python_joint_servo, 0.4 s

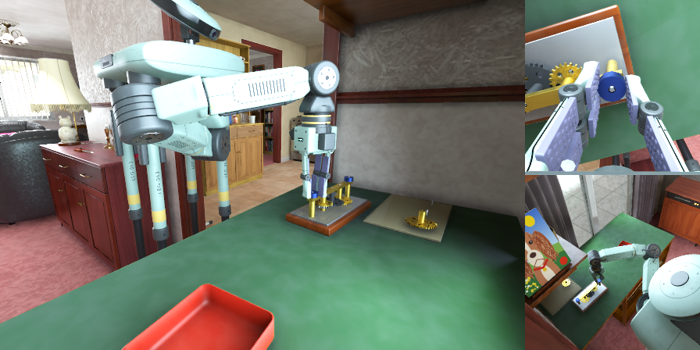R joints 60 104 -71 119 -68 99 -101, 616 16 895, 0 0 -100, -27 -96 0, 23. Torso joints 551. Base. Camera 931 -486 1083, -67 70 -25, 72 69 -1
arm.servo_j([1.051, 1.822, -1.233, 2.077, -1.183, 1.732, -1.767])
arm.gripper.move(0.023)
torso.move(0.551)
base.move(0.000, 0.000, 0.000)

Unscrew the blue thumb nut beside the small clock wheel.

arm.servo_j([1.029, 1.765, -1.202, 2.077, -1.215, 1.788, -2.550])
arm.gripper.move(0.034)
